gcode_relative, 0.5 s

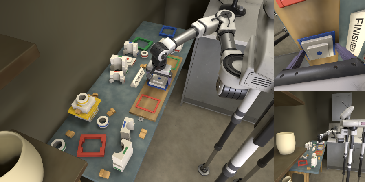R 569 -104 35, 0 -21 -98, 100 1 0, 103. Base. Camera 356 678 830, 27 -61 -74, -92 -40 0

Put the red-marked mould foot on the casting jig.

G91 G1 X60.0 Y-24.8 Z48.6 A2.5 B0.2 C0.4 S103.5
